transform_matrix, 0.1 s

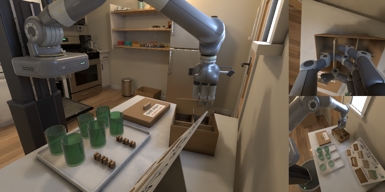R 763 111 153, 2 12 -99, 3 -99 -12, 0, tips 0 -20 176, 30 10 178, 0 2 174, -30 -26 127. Base. Camera 729 -565 421, -30 88 -36, 94 33 1
matrix: 0.999 0.033 0.019 0.763 0.031 -0.992 0.120 0.111 0.023 -0.120 -0.993 0.153; gripper: 0.000; thumb: 0.000 -0.020 0.176; index: 0.030 0.010 0.178; middle: 0.000 0.002 0.174; ring: -0.030 -0.026 0.127
base: 0.000 0.000 0.000

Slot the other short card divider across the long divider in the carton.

matrix: 0.999 0.032 0.005 0.765 0.031 -0.992 0.120 0.110 0.009 -0.119 -0.993 0.133; thumb: 0.000 -0.010 0.172; middle: 0.000 -0.009 0.169
